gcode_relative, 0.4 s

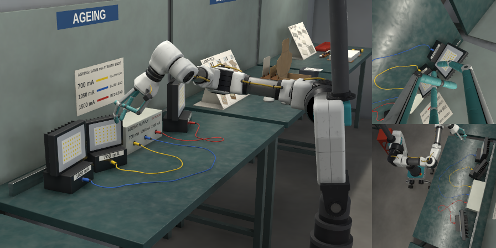R 732 42 274, 58 -8 -81, 80 -11 58, 46, tips 0 53 154, 15 8 200, -15 9 199. Base. Camera 127 1679 811, 22 -93 -30, -97 -23 1

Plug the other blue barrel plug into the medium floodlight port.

M2
